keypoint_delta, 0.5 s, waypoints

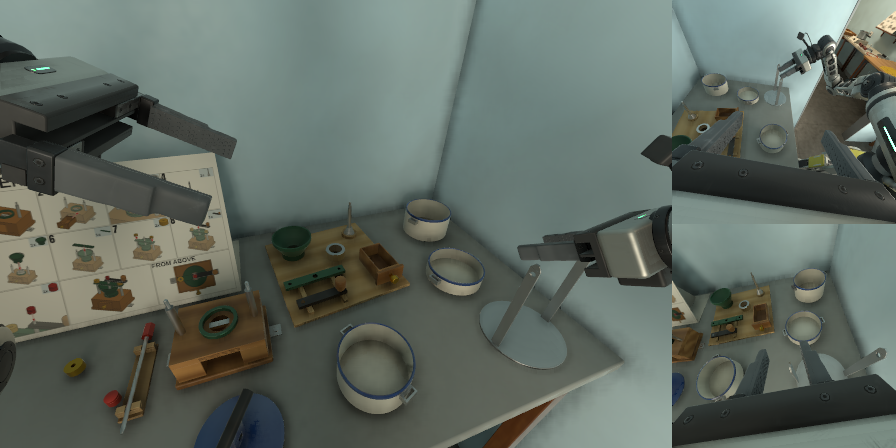R 284 237 295, -32 65 69, 91 0 42, 44. L -104 87 210, 87 47 14, 16 0 -99, 110. Base. Head -4 34. Camera 461, 0 56 83, 100 0 0

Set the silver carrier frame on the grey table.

R497567501507502503509502498 B500500500
